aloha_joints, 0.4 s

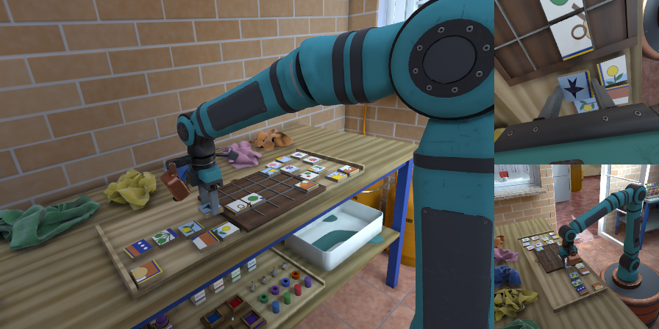R joints -10 1 108 0 70 -79, 647 102 64, 0 0 -100, -100 1 0, 53. Camera -20 380 457, 79 -49 -37, -55 -83 -9
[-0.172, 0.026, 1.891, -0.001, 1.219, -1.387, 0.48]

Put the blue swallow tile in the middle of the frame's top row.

[-0.100, 0.053, 1.833, 0.003, 1.255, -0.808, 0.39]
